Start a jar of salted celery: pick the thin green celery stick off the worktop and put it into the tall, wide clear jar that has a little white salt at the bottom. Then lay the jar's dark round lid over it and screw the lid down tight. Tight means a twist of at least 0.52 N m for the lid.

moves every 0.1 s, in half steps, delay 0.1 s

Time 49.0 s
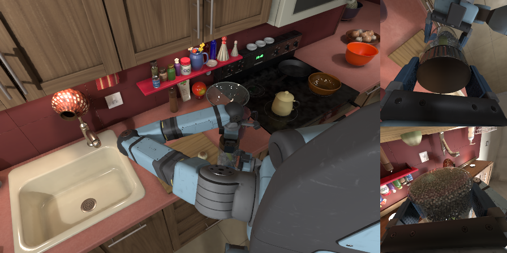C546 R534727412404500527473501404091e662728344 L535697412500600501485501401085e439669391

R501498497500494500510
hold
L500494500500508500500
hold
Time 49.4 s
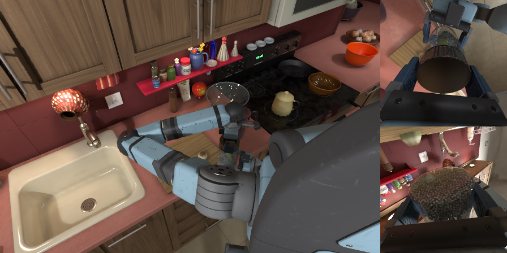C546 R534727412403500526474501403094e662728344 L535697411499600500482500402085e439669391

R510500497 L493496504502498499500
R527500494 L480496509502492499500
R544500489 L470494524502486499500
R557498484 L467492544500482500500
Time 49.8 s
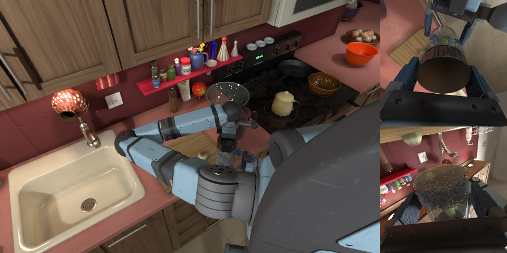C546 R538727412403500525475501403094e664728344 L532698413500600500485500401085e437668390

R566500483 L470492565500480500500
R569500484 L474494584503478501500
R563500485 L473496594503478501500
R550498488 L468496598502478499500
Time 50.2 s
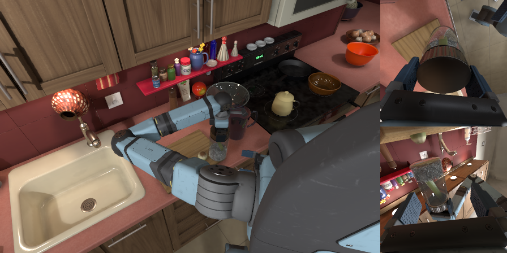C546 R554727408403500525475501403094e680729337 L525697432499600500503500400085e436666389

R532498491 L462498600502478499500
L457500598502478499500
R502500499 L456500596502478499500
L456500596503478501500
